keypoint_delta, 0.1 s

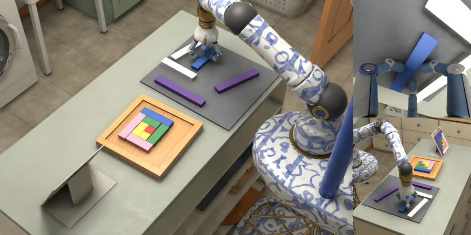R 96 1293 1444, -1 100 0, -78 -1 62, 35, tips 0 -27 133, 21 14 132, -21 14 131. Base. Camera 1315, -1 75 66, 100 1 0

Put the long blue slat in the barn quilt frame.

R500500500496500503503500497t500503499i501498500m499498500
